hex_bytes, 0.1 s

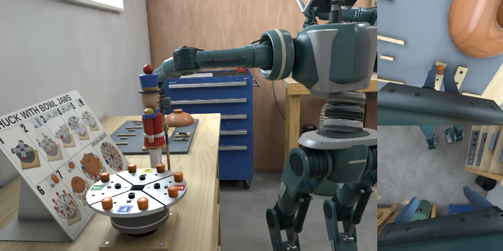R 577 120 1584, 0 100 0, -99 0 -13, 110. L -150 363 1380, 0 100 0, 99 0 -12, 19. Base. Camera 403, -1 26 97, 100 6 0

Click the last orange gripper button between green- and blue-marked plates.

80080080080080080000080080078D800800800FFF800800800
